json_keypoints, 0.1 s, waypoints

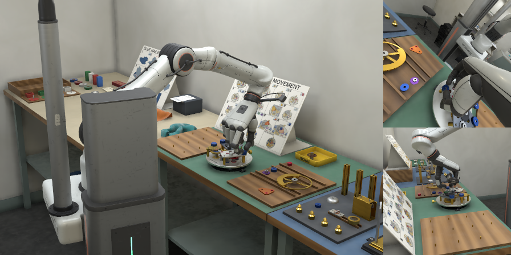R 159 -556 67, -1 0 -100, -46 89 0, 5, tips 23 47 154, 26 85 156, 9 61 100, -14 58 88, -30 56 80. Base. Camera -1591 372 872, 87 -36 -34, -38 -92 0
{"arm": {"points": [160.0, -555.5, 187.5, 164.7, -567.1, 67.5, 153.2, -544.7, 67.5], "thumb": [23.1, 46.9, 154.5], "index": [26.3, 85.3, 155.9], "middle": [9.4, 61.5, 99.6], "ring": [-13.9, 57.8, 88.2], "little": [-30.1, 56.4, 79.9]}, "base": [0.0, 0.0, 0.000]}

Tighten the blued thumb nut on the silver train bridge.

{"arm": {"points": [160.1, -555.7, 186.1, 166.0, -569.4, 66.1, 152.4, -542.9, 66.1], "thumb": [23.1, 42.9, 154.5], "index": [25.2, 87.8, 156.0], "middle": [9.3, 61.5, 100.4], "ring": [-14.0, 57.9, 87.8], "little": [-30.2, 56.7, 80.7]}, "base": [-0.1, 0.0, 0.000]}
